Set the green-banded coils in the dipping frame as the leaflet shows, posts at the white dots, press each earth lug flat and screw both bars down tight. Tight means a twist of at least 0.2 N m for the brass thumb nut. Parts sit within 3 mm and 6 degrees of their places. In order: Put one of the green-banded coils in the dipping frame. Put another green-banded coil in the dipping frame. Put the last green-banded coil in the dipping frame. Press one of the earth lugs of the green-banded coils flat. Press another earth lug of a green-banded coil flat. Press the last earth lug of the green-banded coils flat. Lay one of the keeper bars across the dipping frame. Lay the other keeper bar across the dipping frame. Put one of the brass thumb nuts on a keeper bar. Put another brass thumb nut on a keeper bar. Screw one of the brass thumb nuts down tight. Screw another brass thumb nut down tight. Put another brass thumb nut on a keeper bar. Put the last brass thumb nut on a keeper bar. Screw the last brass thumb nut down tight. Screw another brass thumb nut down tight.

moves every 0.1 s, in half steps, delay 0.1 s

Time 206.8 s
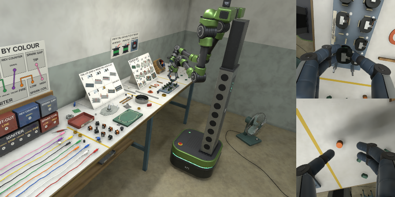C527 R588708861500600500568500573044t500469645i512530647m488531647e660659812 L583710778503600495412505547015t500516644i512483646m488483646e625664693

hold
hold
hold
hold
L503504497
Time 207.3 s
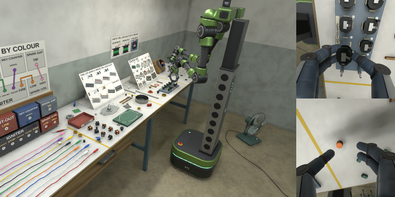C527 R588708861500600500568500573044t500469645i512530647m488531647e660659812 L585710776503600496416505553015t500516644i512483646m488483646e627664688

L503512497
L503522497
L504532499
L504540499
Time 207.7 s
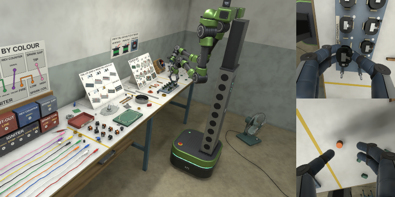C527 R588708861500600500568500573044t500469645i512530647m488531647e660659812 L585712776503600496416505553015t500516644i512483646m488483646e627664688

L504542499502500499500
L501540497
L501534497
L501528497i500511496
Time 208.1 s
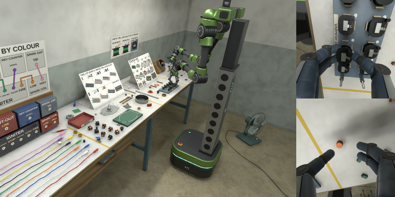C527 R588708861500600500568500573044t500469645i512530647m488531647e660659812 L586720776504600496416505553015t500516644i512483646m488483646e627664687

L501522497
L501516497
L501510497
L502506499
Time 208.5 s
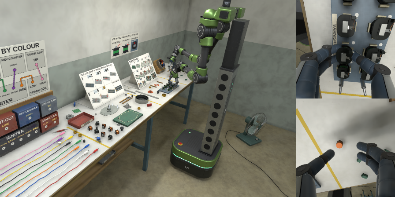C527 R588708861500600500568500573044t500469645i512530647m488531647e660659812 L586723776504600496416505553015t500516644i512483646m488483646e627664687

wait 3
Lt500495499i500505498m500503499
L502500499t500501500i500501500m500501500
Lt500502500i500499500m500499500
Lt500503500i500498500m500498500
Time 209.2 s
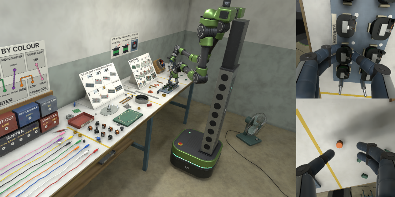C527 R588708861500600500568500573044t500469645i512530647m488531647e660659812 L586723776503600496416505553016t500516644i512482646m488482646e627664687

Lt500504500i500496500m500496500
L501498497t500509500i500491500m500491500
L501494497t500510501i500490501m500489501
L503488497t500506501i500489501m500488501
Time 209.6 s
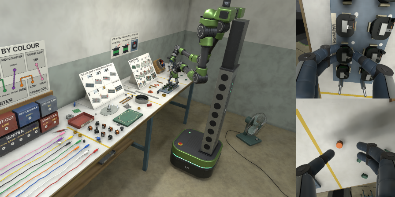C527 R588708861500600500568500573044t500469645i512530647m488531647e660659812 L585723776504600496416505553029t500524645i512479646m488477646e627664687

L501474497i500494501m500497501
L501456502i500499500m500501500
L501436515495500493500i500502500
L501424532490498484500m500502500
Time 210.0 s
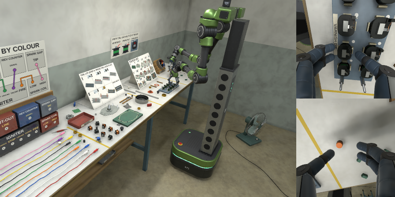C527 R588708861500600500568500573044t500469645i512530647m488531647e660659812 L586720776504600496416505553040t500528645i512471647m488471647e627664687

L499422556483496472500
L500430575480496463500
L498444577480496463500
L498462565482496468500
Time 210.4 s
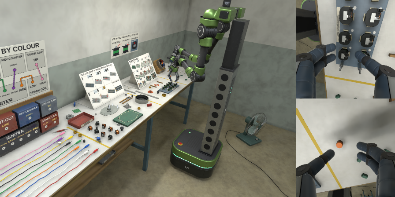C527 R588708861500600500568500573044t500469645i512530647m488531647e660659812 L586709783515598490416518551038t500528645i512473647m488473646e623664699

L500476540488498479500
hold
L502494506
hold
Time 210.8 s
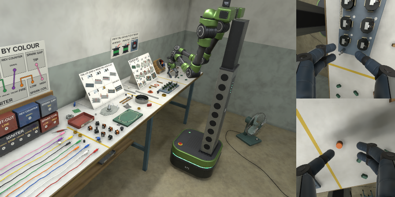C527 R588708861500600500568500573044t500469645i512530647m488531647e660659812 L586704791529594482419534548038t500528645i512473647m488473646e616662714

hold
hold
hold
hold
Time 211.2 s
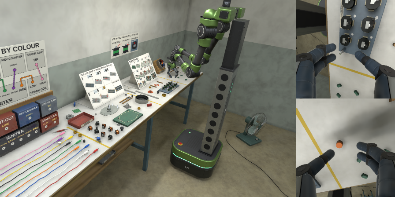C527 R588708861500600500568500573044t500469645i512530647m488531647e660659812 L586704791530594482419535548038t500528645i512473647m488473646e616662714

L501506497t500509500i500492500m500492500
L501516496t500515500i500486500m500486500
L501530496500498500500t500513500
L501540496
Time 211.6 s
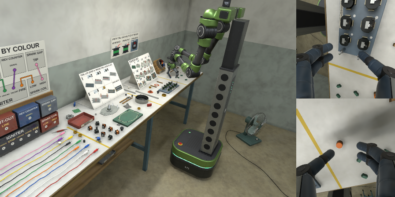C527 R588708861500600500568500573044t500469645i512530647m488531647e660659812 L586706791530594482419535548061t500540646i512462647m488462647e617662714

L501540497
L501534497
L501532497
L501530497
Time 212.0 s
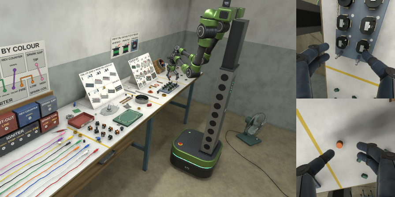C527 R588708861500600500568500573044t500469645i512530647m488531647e660659812 L586712791530594482419535547066t500542645i512459647m488460646e617662713

L499530498
L499524498
L497518499
L501510497
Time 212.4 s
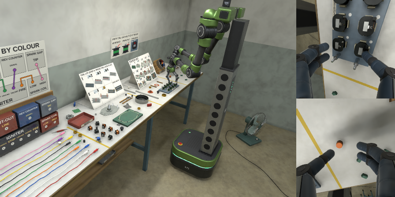C527 R588708861500600500568500573044t500469645i512530647m488531647e660659812 L586715791530594483419534547066t500542645i512459647m488460646e617662713

L503490497
L510472492500500500500
L529466481
L550472469
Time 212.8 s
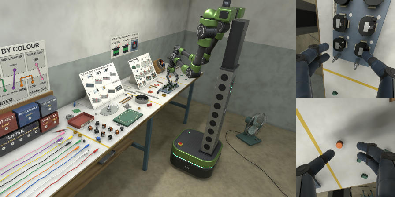C527 R588708861500600500568500573044t500469645i512530647m488531647e660659812 L586714791530594483419534547066t500542645i512459647m488460646e617662713

R501498497 L568486458
L573498456
L555512465
L533522479
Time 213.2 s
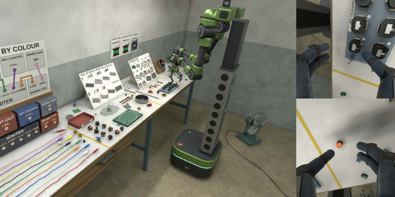C527 R588708861500600500568500573044t500469645i512530647m488531647e660659812 L596712785529594483419534547066t500542645i512459647m488460646e621664706

L512526491
L502524499
L500518500
L501510497
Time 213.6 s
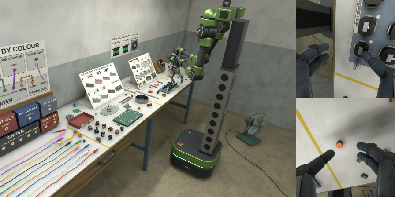C527 R588708861500600500568500573044t500469645i512530647m488531647e660659812 L598715784529594483419534547066t500542645i512459647m488460646e622664703

L503490497
L503472490
L490468474
L476472453
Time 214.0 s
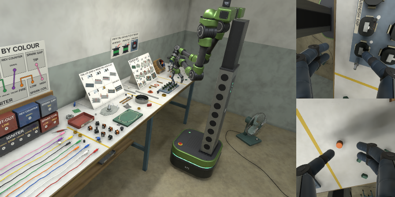C527 R588708861500600500568500573044t500469645i512530647m488531647e660659812 L598714783529594483419534547066t500542645i512459647m488460646e622664703

L467486438
L463498433
L473512448
L485522469
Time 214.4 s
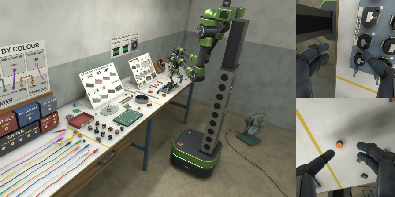C527 R588708861500600500568500573044t500469645i512530647m488531647e660659812 L593712775530594483419534547066t500542645i512459647m488460646e623664697

L493526488
L495524498
L497518499
L499510498
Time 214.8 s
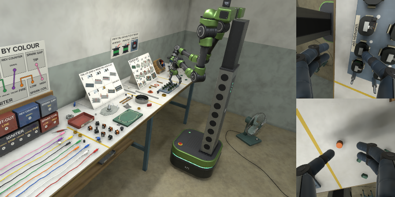C527 R588708861500600500568500573044t500469645i512530647m488531647e660659812 L592715773530594483419534547066t500542645i512459647m488460646e624664695

L503490497
L501472497
L480468509
L455472527
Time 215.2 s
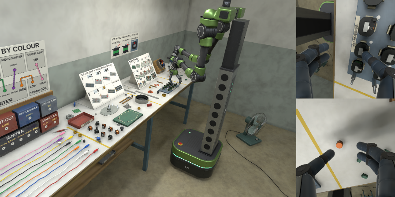C527 R588708861500600500568500573044t500469645i512530647m488531647e660659812 L592714772529594483419534547066t500542645i512459647m488460646e624664695

L433486539
L428498541
L445512531
L468520518
